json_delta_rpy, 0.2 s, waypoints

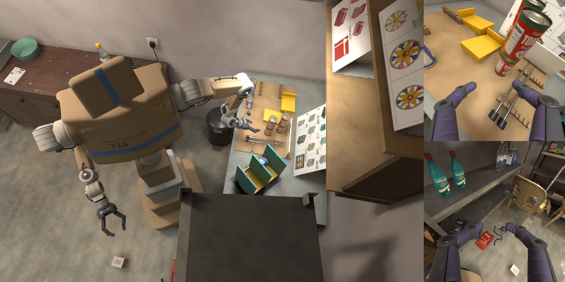R 333 -250 990, 85 11 -52, 17 -98 6, 40, tips 0 -29 146, 0 28 147. L 14 653 920, 6 75 -66, 95 15 26, 65, tips 0 41 146, 0 -41 146. Base. Camera 645 144 2306, -41 15 -90, 36 93 -1

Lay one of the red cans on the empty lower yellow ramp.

{"right": {"position": {"x": -0.1, "y": 0.0, "z": 0.0}, "grip": 0.32, "thumb": {"thumb_x": 0.0, "thumb_y": 0.6, "thumb_z": 0.1}, "index": {"index_x": 0.0, "index_y": 0.6, "index_z": -0.5}}, "left": {"position": {"x": -11.1, "y": 7.1, "z": 7.7}, "rotation": {"roll": 8.6, "pitch": 4.7, "yaw": 0.9}, "thumb": {"thumb_x": 0.0, "thumb_y": 0.1, "thumb_z": 0.0}, "index": {"index_x": 0.0, "index_y": 0.3, "index_z": 0.0}}}
